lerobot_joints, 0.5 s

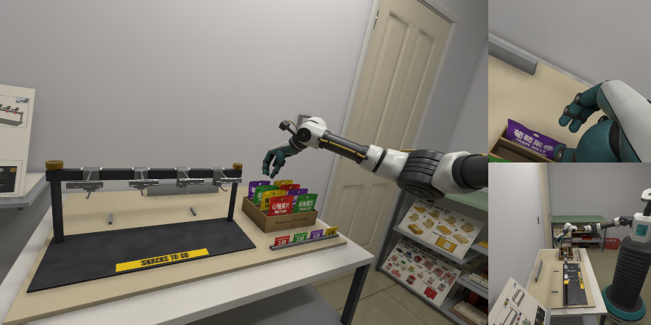R joints 22 65 71 50 -63 40, 467 -699 1010, 20 16 -97, 63 -78 0, 21, tips 15 28 125, 24 64 125, 6 65 125, -10 41 66, -22 39 60. Torso joints 370. Base. Camera 429 104 1230, 16 -96 -24, -97 -20 14
{"j1.pos": 21.6, "j2.pos": 65.2, "j3.pos": 71.0, "j4.pos": 49.9, "j5.pos": -63.3, "j6.pos": 39.8, "grip.pos": 22, "thumb_x.pos": 14.7, "thumb_y.pos": 27.9, "thumb_z.pos": 124.5, "index_x.pos": 23.8, "index_y.pos": 64.0, "index_z.pos": 125.4, "middle_x.pos": 5.9, "middle_y.pos": 64.7, "middle_z.pos": 125.4, "ring_x.pos": -10.0, "ring_y.pos": 40.7, "ring_z.pos": 65.8, "little_x.pos": -21.7, "little_y.pos": 39.3, "little_z.pos": 59.5, "t1.pos": 370.0, "forward.pos": 0.0, "left.pos": 0.0, "turn_left.pos": 0.0}

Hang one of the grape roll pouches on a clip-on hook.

{"j1.pos": 20.0, "j2.pos": 64.6, "j3.pos": 70.6, "j4.pos": 49.7, "j5.pos": -61.4, "j6.pos": 40.0, "grip.pos": 14, "thumb_x.pos": 15.2, "thumb_y.pos": 35.1, "thumb_z.pos": 122.4, "index_x.pos": 23.2, "index_y.pos": 60.2, "index_z.pos": 124.3, "middle_x.pos": 5.9, "middle_y.pos": 61.6, "middle_z.pos": 123.9, "ring_x.pos": -10.0, "ring_y.pos": 40.7, "ring_z.pos": 64.9, "little_x.pos": -21.1, "little_y.pos": 39.3, "little_z.pos": 58.6, "t1.pos": 370.0, "forward.pos": 0.0, "left.pos": 0.1, "turn_left.pos": 0.0}
